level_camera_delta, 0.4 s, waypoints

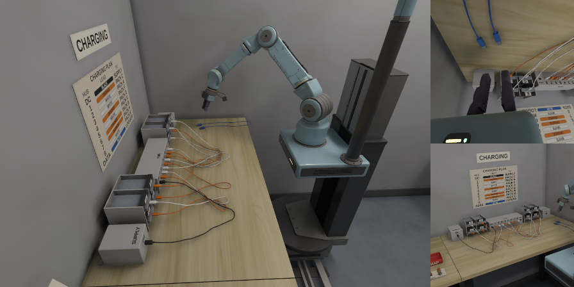R -66 573 1280, -34 93 -16, 44 1 -90, 21. Base. Camera 707, -1 54 84, 100 2 0

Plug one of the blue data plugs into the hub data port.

R513550508501490499500 B500500500
